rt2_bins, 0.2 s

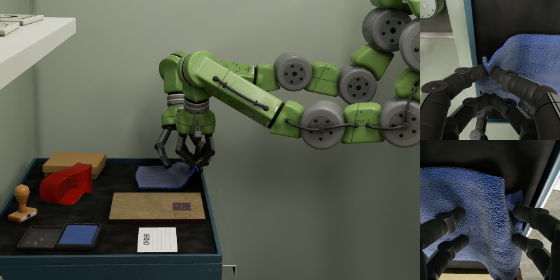R 615 -82 31, -8 33 -94, -97 -22 0, 51, tips 18 -33 146, 18 33 146, -18 34 147, -18 -33 146. L 573 14 67, 3 -34 -94, 100 9 0, 1, tips 18 7 147, 18 -10 148, -18 -5 147, -18 5 147. Camera 483 1643 518, 3 -97 -24, -100 -4 2

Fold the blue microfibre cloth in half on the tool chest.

0 128 128 125 128 128 128 154 128 128 128 128 128 128 128 128 128 128 128 128 128 128 128 128 128 128 255 128 128 128 128 128 128 128 128 128 128 128 128
